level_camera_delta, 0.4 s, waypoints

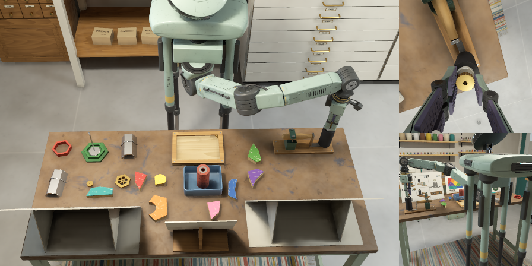R 539 1385 1160, 0 100 0, 34 0 94, 26. Base. Camera 1551, 1 78 62, 100 -1 0

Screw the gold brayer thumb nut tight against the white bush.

R500501500500608500493 B500500500
